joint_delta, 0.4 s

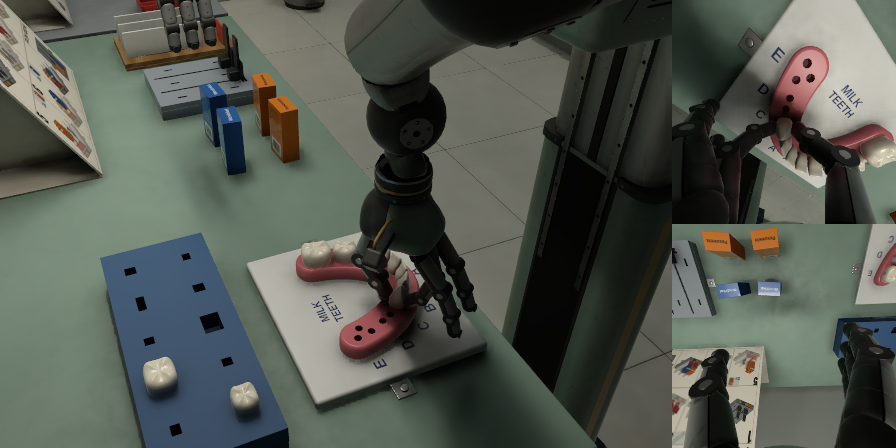R joints -38 130 39 124 -67 21 64, 442 -301 271, 0 0 -100, 0 100 0, 126, tips 0 -75 145, 23 74 147, 0 74 147, -23 74 147. L joints 96 18 -126 129 -59 -15 -39, 316 98 55, -2 2 -100, 59 -81 -3, 13, tips 0 16 145, 23 -78 145, 0 -14 146, -23 -80 145. Torso joints 831. Base. Camera 633 580 599, -35 -71 -61, -90 44 0

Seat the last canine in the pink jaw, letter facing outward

Ri500500500 L501500502500499502501487t500498499i500500500m500503499r500500500 B500500500
